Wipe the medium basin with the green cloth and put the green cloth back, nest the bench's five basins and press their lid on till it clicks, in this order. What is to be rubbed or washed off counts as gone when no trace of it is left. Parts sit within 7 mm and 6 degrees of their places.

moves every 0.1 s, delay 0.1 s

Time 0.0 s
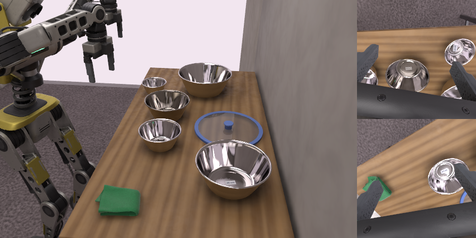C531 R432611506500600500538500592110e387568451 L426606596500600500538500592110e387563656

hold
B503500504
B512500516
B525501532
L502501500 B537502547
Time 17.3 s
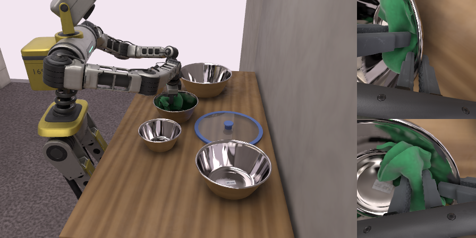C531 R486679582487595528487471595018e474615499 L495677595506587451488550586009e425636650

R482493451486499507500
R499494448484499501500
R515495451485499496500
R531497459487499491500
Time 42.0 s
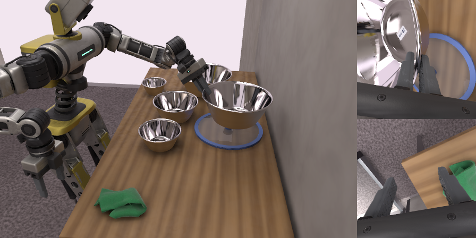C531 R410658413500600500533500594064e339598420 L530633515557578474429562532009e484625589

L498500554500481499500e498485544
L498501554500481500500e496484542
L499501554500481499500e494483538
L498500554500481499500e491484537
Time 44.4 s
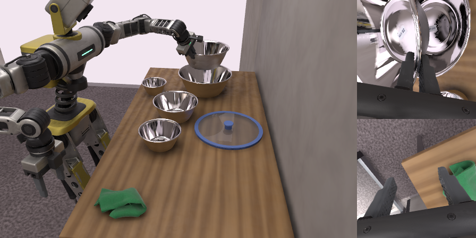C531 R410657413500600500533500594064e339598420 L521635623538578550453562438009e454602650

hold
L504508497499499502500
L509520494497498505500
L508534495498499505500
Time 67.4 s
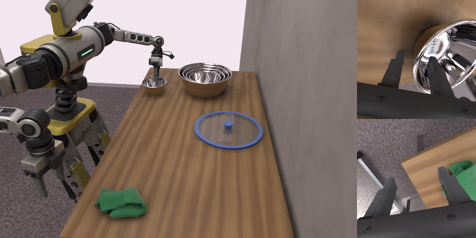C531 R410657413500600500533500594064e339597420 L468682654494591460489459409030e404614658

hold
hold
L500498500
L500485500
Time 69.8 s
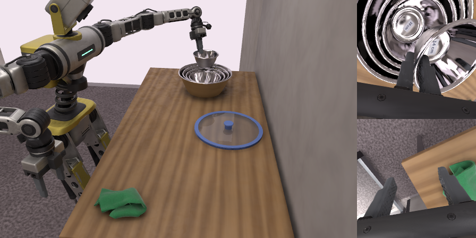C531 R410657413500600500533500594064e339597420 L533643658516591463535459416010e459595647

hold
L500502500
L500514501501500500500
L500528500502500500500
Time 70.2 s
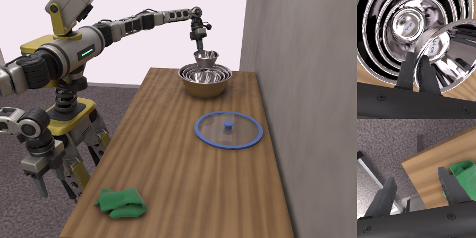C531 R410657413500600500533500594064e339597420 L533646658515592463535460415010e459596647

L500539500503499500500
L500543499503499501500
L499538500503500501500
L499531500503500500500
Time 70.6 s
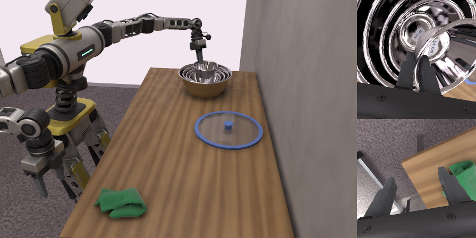C531 R410657413500600500533500594064e339597420 L533661658515593467536464414010e459599647

L499525501503500500500
L499523501503500501500
L500522501e508505494
L500520501502500501500
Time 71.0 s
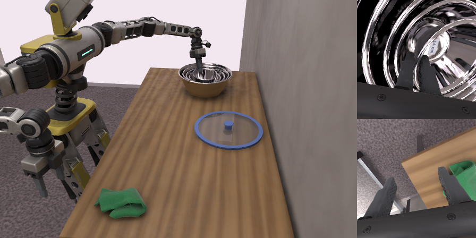C531 R410657413500600500533500594064e339597420 L532672658514595471537468413010e460603646

L500511501
L499504500501500501510
L500500501500500500504
L500498502
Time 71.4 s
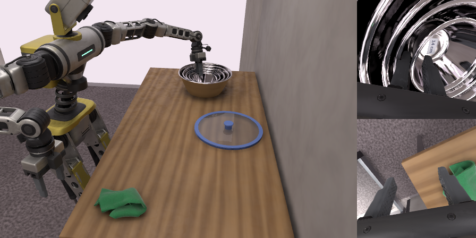C531 R410657413500600500533500594064e339598420 L532676659513595472537470412014e462604644

L499489503
L497478505
L495470508
L496466506501500500540
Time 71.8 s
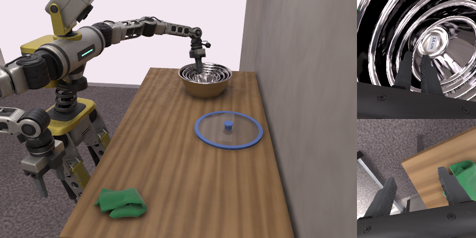C531 R410657413500600500533500594064e339598420 L531668661513595472537469412014e460601646

L500470488502501499540
L505477467503502498540
L509488454504502497517
L511496449505502496500
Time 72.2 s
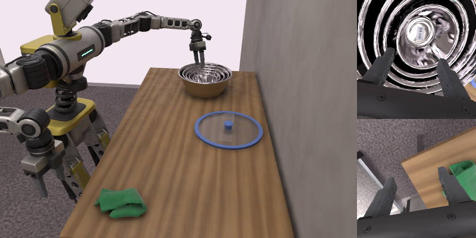C531 R410657413500600500533500594064e339598420 L533658650515596477534473410071e454597650

L511499447505503496500
L510499447505503497500
L511500447504503497500
L511500447504503497500
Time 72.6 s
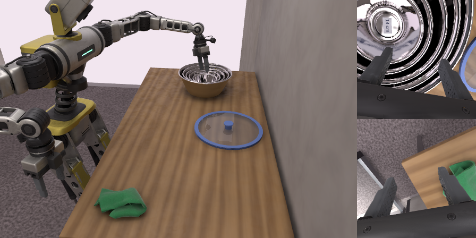C531 R410657413500600500533500594064e339598420 L538658627520597483529478407071e456597649

L511500447504502497500
L511500447505502496500e521496485
L511500447505503496500e523496481
L510499447505503497500e525497477
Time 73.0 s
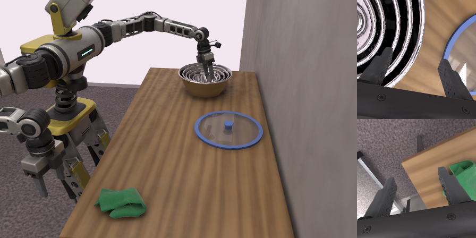C531 R410657413500600500533500594064e339597420 L542658604524596489525483405071e465596642

L511499447505502497500e526498473
L511499447504502496500e526497471
L511500447504503496500e525498468
L511499448505503496500e525498464
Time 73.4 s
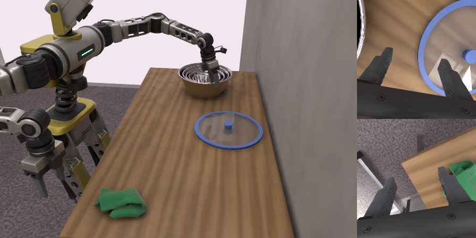C531 R410657413500600500533500594064e339597420 L547657582529596495521489403071e476595630

L511499447505503497500e524496459
L510499447505502497500e521498458
L511499447505502496500e519500454
L511502448504503496500e517501451
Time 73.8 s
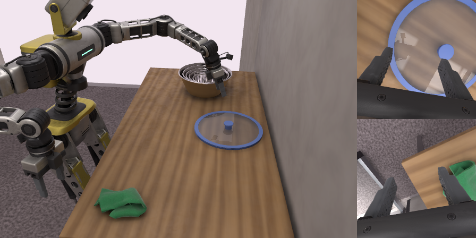C531 R410657413500600500533500594064e339597420 L551657562532595501517495402071e484594616

L510513453504503497500
L508525460503502497500
L505539476502501498500
L502545490
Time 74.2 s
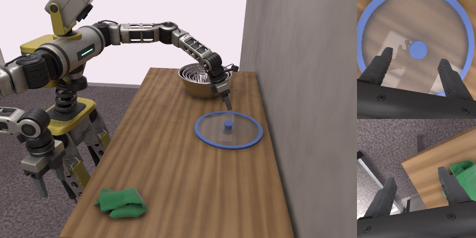C531 R410658413500600500533500594064e339597420 L556667542536593505514500401071e490599593

L500540499
L500529500
L500515501500500499500
hold
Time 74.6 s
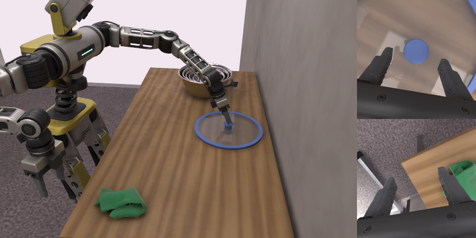C531 R410657413500600500533500594064e339597420 L556680542537593505514500401071e490606590

L500500500
hold
L501502500
L504510500
L507519501
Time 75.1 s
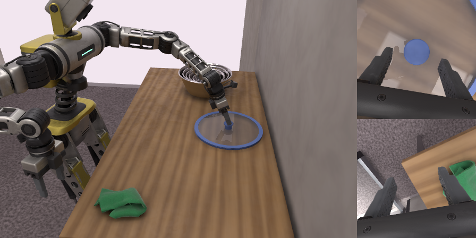C531 R410657413500600500533500594064e339597420 L556680542537593505514500401071e490606590

L508522501
L507519501
L504511501
L502503500
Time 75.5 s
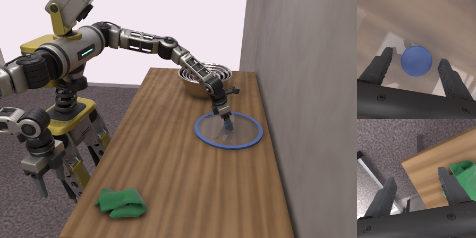C531 R410657413500600500533500594064e339597420 L559688542537593505514500401071e489612585

hold
L500500500500500500460
L500500500500500500460
L500500500500500500460
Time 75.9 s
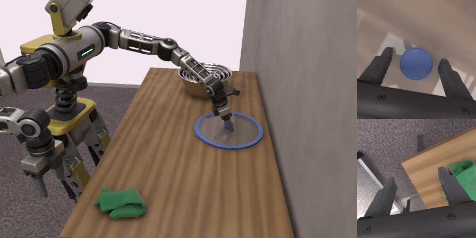C531 R410657413500600500533500594064e339597420 L559689542537593505514500401056e488613584

L500500500500500500460
L500498500500500500490
L500486500500500500490
L500470500500500500490
L501456500
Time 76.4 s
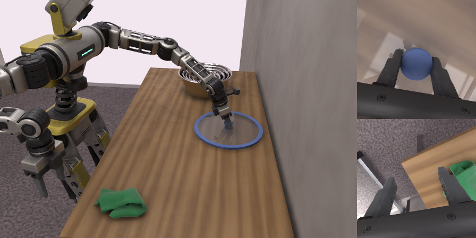C531 R410658413500600500533500594064e339597420 L559685542537593505514500401043e489609587

L500450500
L500447502500499500500
L499448508500498500500
L496456521500494500500
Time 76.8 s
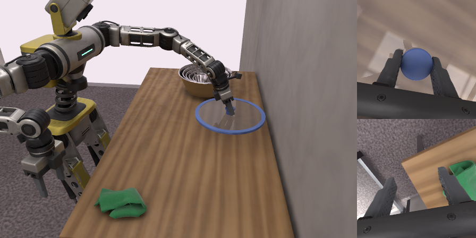C531 R410658413500600500533500594064e339597420 L559664543537593505514500401042e490598593

L494466535500490501500
L492481546500487501500
L491493551500485500500e490490538
L490500554500484500500
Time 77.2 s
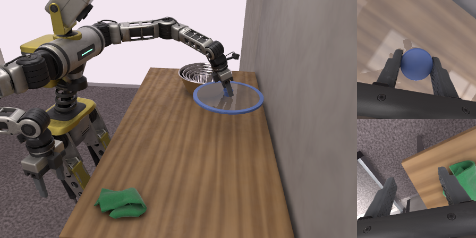C531 R410657413500600500533500594064e339597420 L557652556536593510527500404042e488593603

L490500554500484500500
L490501554501484501500
L490501554501485501500
L490501554500485500500
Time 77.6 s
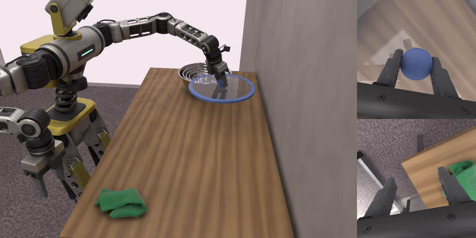C531 R410657413500600500533500594064e339597420 L552652582532593519551500414042e481591622

L489500554500484500500
L489500554500484500500
L490501553501485500500
L490501553501485500500
